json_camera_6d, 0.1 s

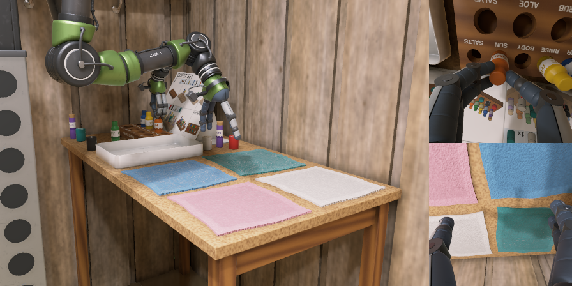R 17 -37 1140, 13 94 32, -58 -19 80, 126, tips 0 -75 146, 12 74 147, -12 74 147. L -232 -117 1662, 1 98 19, -56 -15 81, 12, tips 0 13 145, 12 -15 146, -12 -15 146. Base. Camera 1167, 1 -97 -22
{"right": {"position": [0.017, -0.037, 1.140], "rotation": [-0.806, 0.290, -0.516, -0.576, -0.187, 0.795], "gripper": 0.126, "thumb": [0.000, -0.075, 0.146], "index": [0.012, 0.074, 0.147], "middle": [-0.012, 0.074, 0.147]}, "left": {"position": [-0.232, -0.117, 1.662], "rotation": [-0.825, 0.113, -0.553, -0.565, -0.153, 0.811], "gripper": 0.012, "thumb": [0.000, 0.013, 0.145], "index": [0.012, -0.015, 0.146], "middle": [-0.012, -0.015, 0.146]}, "base": [0.000, 0.000, 0.000]}

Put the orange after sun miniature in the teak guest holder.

{"right": {"position": [0.017, -0.037, 1.140], "rotation": [-0.806, 0.291, -0.516, -0.576, -0.188, 0.795], "gripper": 0.126, "thumb": [0.000, -0.075, 0.146], "index": [0.012, 0.074, 0.147], "middle": [-0.012, 0.074, 0.147]}, "left": {"position": [-0.233, -0.115, 1.662], "rotation": [-0.825, 0.114, -0.553, -0.565, -0.153, 0.811], "gripper": 0.000, "thumb": [0.000, 0.002, 0.140], "index": [0.012, -0.005, 0.142], "middle": [-0.012, -0.005, 0.143]}, "base": [0.000, 0.000, 0.000]}
